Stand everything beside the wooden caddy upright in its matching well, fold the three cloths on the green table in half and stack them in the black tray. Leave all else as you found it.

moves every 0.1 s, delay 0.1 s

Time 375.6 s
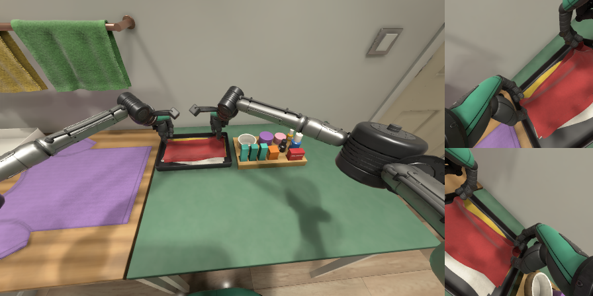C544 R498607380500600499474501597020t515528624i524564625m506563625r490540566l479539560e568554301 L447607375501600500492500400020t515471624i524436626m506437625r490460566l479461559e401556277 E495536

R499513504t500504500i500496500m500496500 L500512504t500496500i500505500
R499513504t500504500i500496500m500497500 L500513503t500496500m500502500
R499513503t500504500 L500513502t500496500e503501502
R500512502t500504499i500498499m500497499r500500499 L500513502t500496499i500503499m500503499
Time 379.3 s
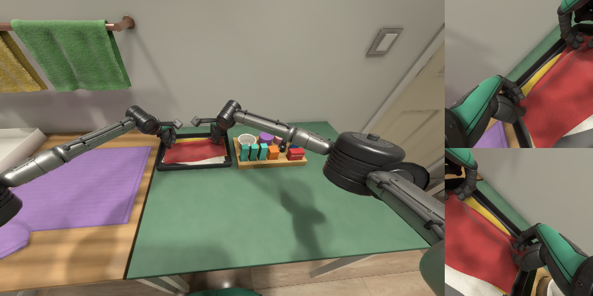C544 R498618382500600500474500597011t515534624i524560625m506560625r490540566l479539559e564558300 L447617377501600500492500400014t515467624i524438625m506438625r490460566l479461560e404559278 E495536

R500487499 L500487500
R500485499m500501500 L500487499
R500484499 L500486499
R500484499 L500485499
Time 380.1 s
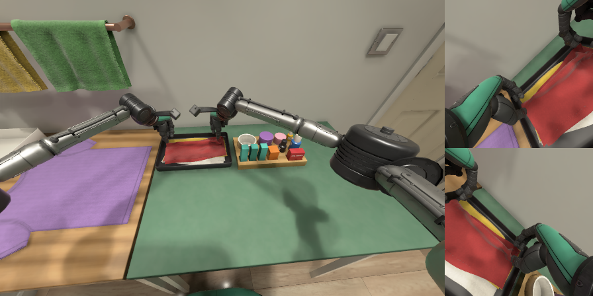C544 R498607381500600500474500597020t515529624i524565625m506565625r490540566l479539559e567554300 L447607376500600500492500400021t515471624i524435626m506435625r490460566l479461560e402556278 E495536

R502490489 L501490490
R502490488 L502490490
R501491489 L501491491
R501492490500500500500e508495499 L501492492
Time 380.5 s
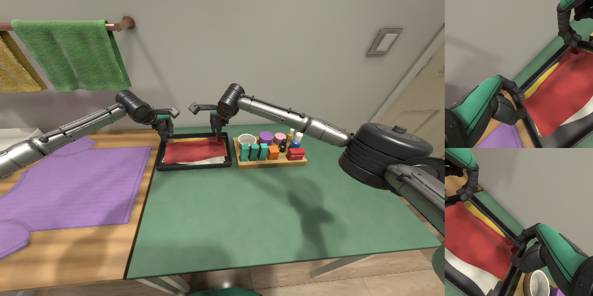C544 R498603377500600500474500597020t515529624i524565625m506565625r490540566l479539559e571553300 L448603372500600500491500400021t515471624i524435626m506435625r490460566l479461560e399555276 E495536

R500494492e506495500 L501494493
R501495494 L500494495
R500497496 L500496496
R500497498
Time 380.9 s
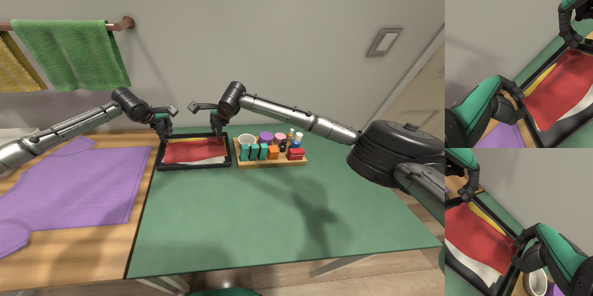C544 R499600373500600500474500597020t515529624i524565625m506565625r490540566l479539559e574552300 L448600369500600500491500400021t515471624i524435626m506435625r490460566l479461560e397554274 E495536

hold
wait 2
R500500499 L500500499
R500502499 L500501499
R501504499 L500504499
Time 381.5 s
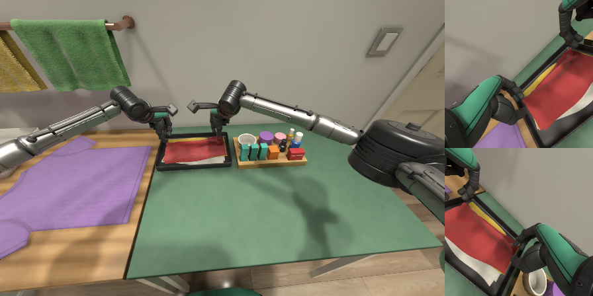C544 R498599373500600500474500597020t515529624i524565625m506565625r490540566l479539559e574552300 L448600369500600500491500400021t515471624i524435626m506435625r490460566l479461560e397554274 E495536

R501506499i500499500 L500506499i500501500m500501500
R501507499m500499500 L500508499
R500509499m500499500 L500509498t500499500m500501500e499499499
R500510499t500504499i499498499m500498499r500500499 L500509498
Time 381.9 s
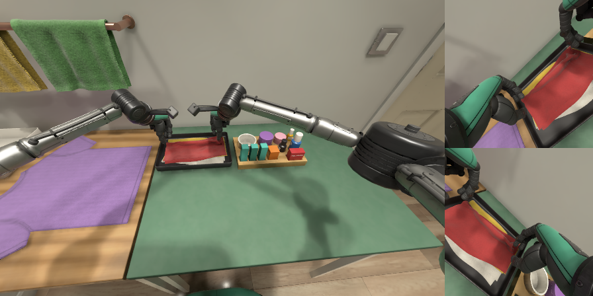C544 R499602373500600500474500597019t515529624i524564625m506564625r490540566l479539559e574553299 L448602368500600500491500400020t515471624i524436626m506436625r490460566l479461560e397554274 E495536

R500510499t500501500i500499500m500499500r499500500 L500508498i500501500
R501509499t500502500i500498500m500499500 L500509499m500501500
R501509500t500499501i500500501 L500510499
R500509500t500502500i500499500m500499500 L500509499
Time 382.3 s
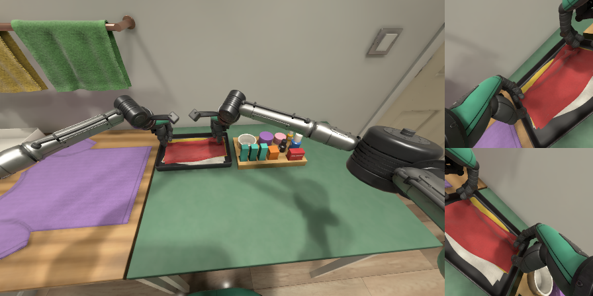C544 R499606372500600500474500597017t515531624i524563625m506563625r490540566l479539559e574554299 L448606368500600500491500400019t515470624i524437626m506436625r490460566l479461560e397555274 E495536

R500510499t500499500i500501500m500501500 L500509498i500501500
R500509499m500500501 L500508498t500499500
R501509499t500499500i500501500m500499500 L500509498t500499500
R501509499m500499500 L500509499m500501500
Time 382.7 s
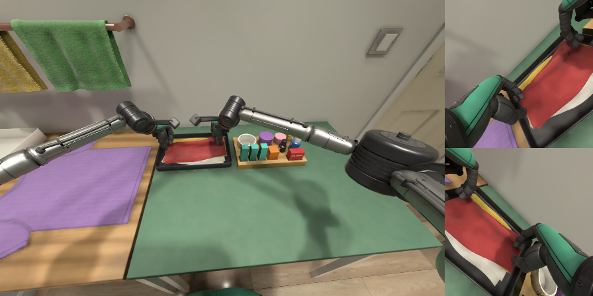C544 R499610372500600500474500597017t515531624i524563625m506563625r490540566l478539559e574556298 L448610367500600500491500400018t515470624i524438626m506437625r490460566l479461560e397556273 E495536

R500510499t500501501i500499500 L500509499
R500510499t500503499i500498499m500498499 L500509499
R500509499t500501500i500499500m500499500 L499509499i500501500
R501509500 L499509499t500499500
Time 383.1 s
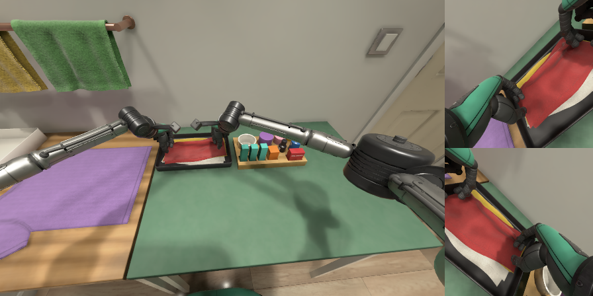C544 R499614372500600500474500597015t515532624i524562625m506562625r490540566l478539559e573558298 L448613367500600500491500400016t515469624i524438626m506438625r490460566l479461560e397558273 E495536

R500508502 L500508500
R500506504 L500506504
R499503507 L500504507
R499501509 L499501509
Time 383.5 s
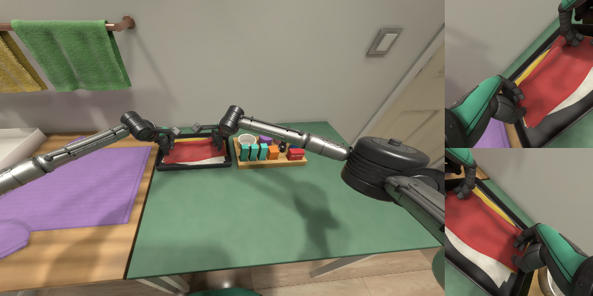C544 R499617373500600500474500597015t515532624i524562625m506561625r490540566l478539559e573559298 L448617367500600500491500400015t515468624i524439626m506438625r490460566l479461560e398559273 E495536

R499500510 L499499509
R499499509 L499498509
R499499509 L500499508
R499498509 L499499508500500500500
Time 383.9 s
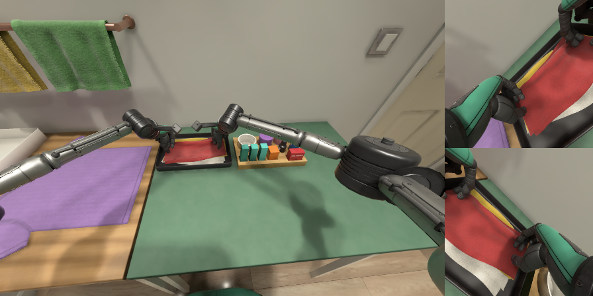C544 R499617377500600500474500597015t515532624i524562625m506561625r490540566l478539559e569559299 L447617371500600500491500400015t515468624i524439626m506438625r490460566l479461560e401559275 E495536

R499499508 L499499507
R500499505 L499499505
R500499503 L499499503
L500499502
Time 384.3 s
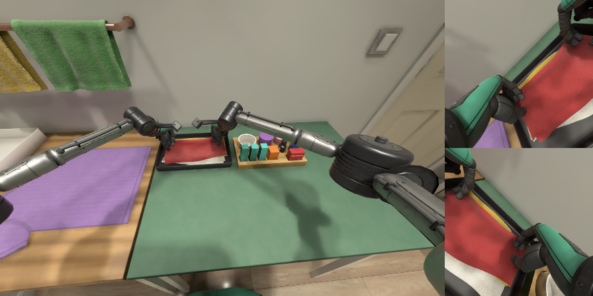C544 R499617380500600500474500597015t515532624i524562625m506561625r490540566l478539559e567559299 L447617374500600500491500400015t515468624i524439626m506438625r490460566l479461560e402559276 E495536

hold
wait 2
L500500499
R501500499 L500500498
R501500497e504497500 L501500497
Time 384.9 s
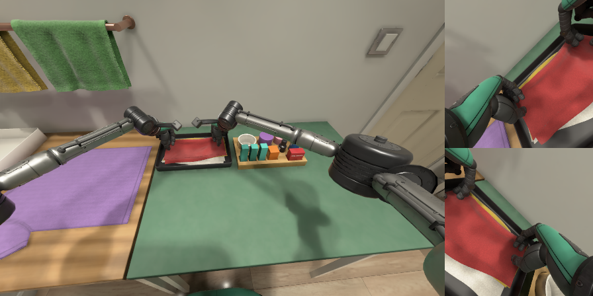C544 R499617380500600500474500597015t515532624i524562625m506561625r490540566l478539559e567559299 L447617374500600500491500400015t515468624i524439626m506438625r490460566l479461560e402559277 E495536

R501500495 L501500496
R500498495 L501500494
R500497495t500499500i500501500m500501500 L500500493i500499500
R501494496 L500498492
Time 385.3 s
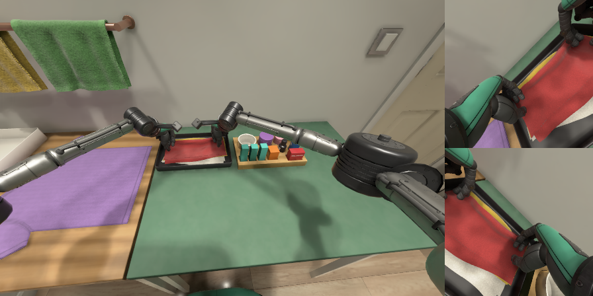C544 R499617378500600500474500597015t515532624i524562625m506561625r490540566l478539559e568558299 L447617373500600500491500400015t515468624i524439626m506438625r490460566l479461560e401559276 E495536

R500491498m500502500 L501496493t500501500m500499500
R500488499t500499500i500501500 L501492496i500499500
R500488499t500498500i500502500m500502500 L500489498t500502500i500498500
R501488499 L500487499m500499500
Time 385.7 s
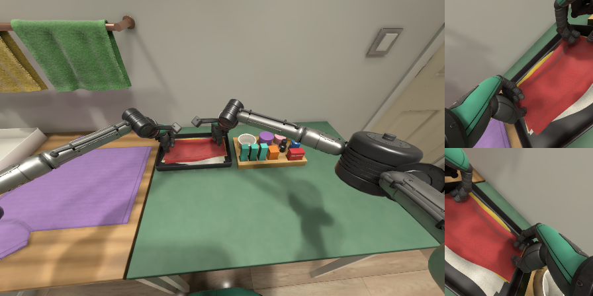C544 R499614378500600500474500597017t515531624i524563625m506563625r490540566l478539559e570557299 L447615370500600500491500400016t515469624i524438626m506437625r490460566l479461560e399559274 E495536

R501488498t500498500i500502500m500502500 L500488499t500502500i500498500m500498500e497492501
R500488497 L500488499
R500488496t500498500i500502500m500502500 L500487498t500502500i500498500m500498500
R501489495m500502500 L501488497
